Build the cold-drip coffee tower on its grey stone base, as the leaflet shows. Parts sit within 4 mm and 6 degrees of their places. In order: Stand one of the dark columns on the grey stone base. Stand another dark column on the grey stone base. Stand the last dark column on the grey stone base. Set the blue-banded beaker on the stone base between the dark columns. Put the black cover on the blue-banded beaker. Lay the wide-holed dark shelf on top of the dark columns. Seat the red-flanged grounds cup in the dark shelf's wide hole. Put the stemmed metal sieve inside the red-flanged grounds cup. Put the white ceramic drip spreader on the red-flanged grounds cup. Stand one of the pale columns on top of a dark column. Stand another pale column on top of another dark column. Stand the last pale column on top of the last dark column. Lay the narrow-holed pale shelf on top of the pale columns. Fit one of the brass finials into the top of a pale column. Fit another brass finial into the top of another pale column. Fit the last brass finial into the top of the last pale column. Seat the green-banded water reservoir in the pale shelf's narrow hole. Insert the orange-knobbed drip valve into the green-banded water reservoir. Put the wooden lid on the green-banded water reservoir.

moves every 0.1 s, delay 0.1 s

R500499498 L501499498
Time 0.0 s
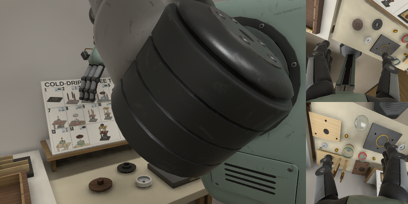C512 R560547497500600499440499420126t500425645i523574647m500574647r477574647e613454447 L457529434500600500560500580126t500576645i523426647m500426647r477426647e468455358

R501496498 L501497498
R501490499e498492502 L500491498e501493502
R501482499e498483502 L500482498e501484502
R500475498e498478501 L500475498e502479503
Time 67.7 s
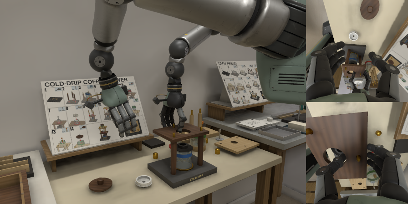C512 R516573482500600500448500585052t500463645i523533646m500533647r477533647e565465526 L468559442523596513448500585063t500541645i523460647m500460647r477460647e479464366

R502498500t500500499i500501500m500501500r500501500 Li500498500
R502490501500502500500t500496500i500505500m500504500r500505500
R502482501500505500500t500494500i500506500m500506500r500506500
R504480503499511499500t500495500
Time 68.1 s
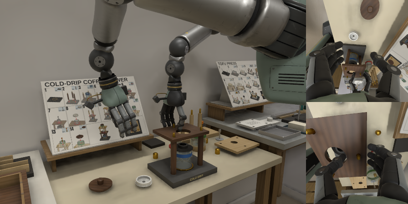C512 R516571482501600500449500586057t500461645i523536647m500536647r477536647e565464526 L468559442523596514448500585069t500544645i523458647m500457647r477457647e479464366

R506482505499515499500t500498500
R508488509498517498500
R510494511498518498500
R512497512498519498500
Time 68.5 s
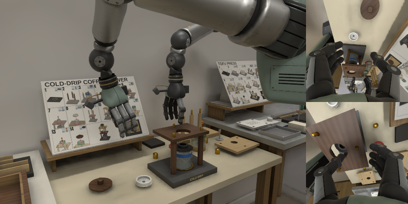C512 R519564484502600497470503595064t500458645i523539646m500539647r477539647e569462529 L468559442523596514448500585069t500544645i523458647m500457647r477457647e479464366

R512498512498518498500
R512498512498518498500
R512498512499518498500
R512498512499518499500
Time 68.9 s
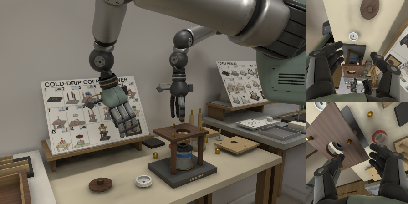C512 R523564489504600494498506600064t500458645i523539646m500539647r477539647e575464536 L468559442523596514448500585069t500544645i523458647m500457647r477457647e479464366

R512499512498519499500
R512499513498519498500
R512498513498518498500
R512498512498518498500
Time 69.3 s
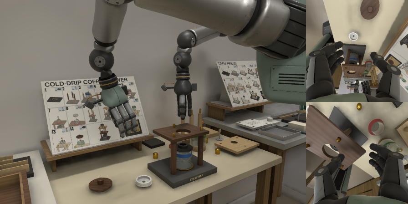C512 R528563494504599490526508596064t500458645i523539646m500539647r477539647e581466542 L468559442523596514448500585069t500544645i523458647m500457647r477457647e479464366

R512498512498518498500
R512498512498518498500
R512498512498518498500 L502499502
R512499512499518498500 L504501513
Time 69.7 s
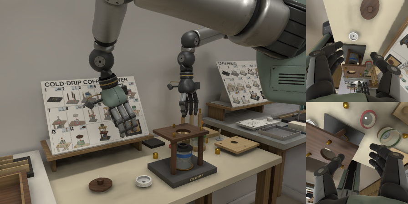C512 R533563499503599487551510585064t500458645i523539646m500539647r477539647e589468548 L468559442523596514448500585069t500544645i523458647m500457647r477457647e479464366

R512499512499518498500 L506503526500501501500
R512498513498518499500e519501510 L508505539499502501500
R513498513498518499500 L510506549499503501500
R512498513498518498500 L512506553500503502500
